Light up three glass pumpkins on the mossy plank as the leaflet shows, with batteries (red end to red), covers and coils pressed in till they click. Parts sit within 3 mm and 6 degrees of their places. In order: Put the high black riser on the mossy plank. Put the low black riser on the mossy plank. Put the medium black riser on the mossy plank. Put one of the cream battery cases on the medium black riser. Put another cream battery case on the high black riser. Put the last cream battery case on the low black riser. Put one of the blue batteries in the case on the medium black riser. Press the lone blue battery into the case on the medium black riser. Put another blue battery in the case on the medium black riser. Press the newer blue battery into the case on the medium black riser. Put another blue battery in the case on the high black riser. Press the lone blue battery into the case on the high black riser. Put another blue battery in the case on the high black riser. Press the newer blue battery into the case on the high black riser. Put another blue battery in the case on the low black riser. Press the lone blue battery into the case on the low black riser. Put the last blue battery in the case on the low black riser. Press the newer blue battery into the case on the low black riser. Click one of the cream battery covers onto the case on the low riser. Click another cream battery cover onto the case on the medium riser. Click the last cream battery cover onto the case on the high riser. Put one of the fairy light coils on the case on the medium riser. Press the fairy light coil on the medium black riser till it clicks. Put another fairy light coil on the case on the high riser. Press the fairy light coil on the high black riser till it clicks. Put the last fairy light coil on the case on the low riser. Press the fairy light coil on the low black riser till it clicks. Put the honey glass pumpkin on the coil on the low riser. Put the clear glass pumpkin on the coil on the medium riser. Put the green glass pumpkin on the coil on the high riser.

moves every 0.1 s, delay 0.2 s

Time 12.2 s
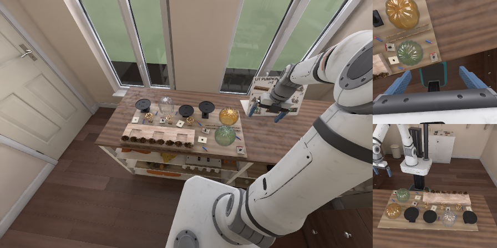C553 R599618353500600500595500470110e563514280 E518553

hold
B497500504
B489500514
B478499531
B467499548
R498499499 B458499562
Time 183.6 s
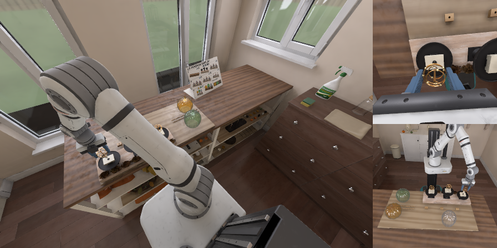C549 R390655333500600500585500552051e454533307 E460549

R500506499
R500507499
R500507500
R500507500
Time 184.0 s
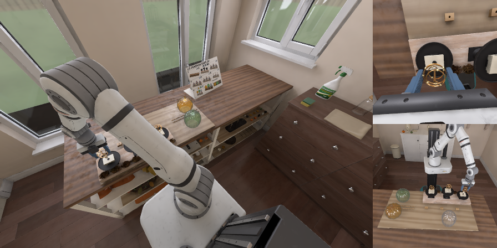C549 R390656333500600500585500552051e453533307 E460549

R500507500
R500507500
R500506500
R500504500
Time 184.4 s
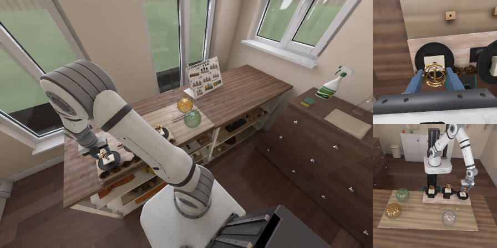C549 R390659333500600500585500552051e451535308 E460549

hold
hold
R500500500500500500510
hold
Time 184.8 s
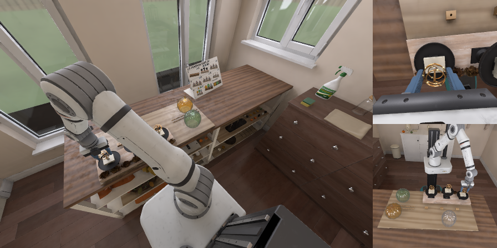C549 R390661333500600500585500552051e450536308 E460549

hold
hold
R500497500
R500484500
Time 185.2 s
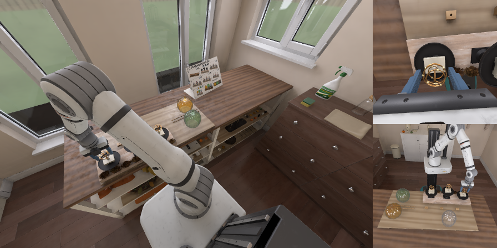C549 R390661333500600500585500552061e450536308 E460549

R500471500500500501500
R501472499
R501483499
R500493500
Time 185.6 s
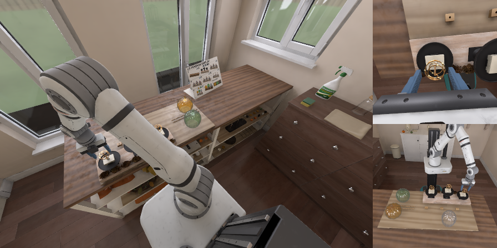C549 R390653333499600500585501552061e454533307 E460549

hold
hold
R500500500500500500460
R500500500500500500460
